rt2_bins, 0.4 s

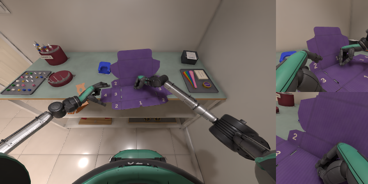R 556 17 799, -5 48 -87, 93 33 13, 0, tips 15 41 121, 24 48 125, 4 46 122, -10 42 61, -22 40 55. L 442 190 862, 24 -72 -65, -89 11 -45, 96, tips 15 11 123, 24 -104 125, 6 -106 125, -10 -40 68, -22 -39 60. Base. Head 0 46. Camera 125 1 1301, 61 0 -79, 0 -100 0

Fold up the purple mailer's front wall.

0 128 128 128 128 128 128 255 128 128 128 128 128 128 128 128 128 128 128 128 128 128 128 106 86 114 158 87 102 69 128 119 127 128 136 128 128 141 128 128 128 128 128 128 128 128 128 128 128 128
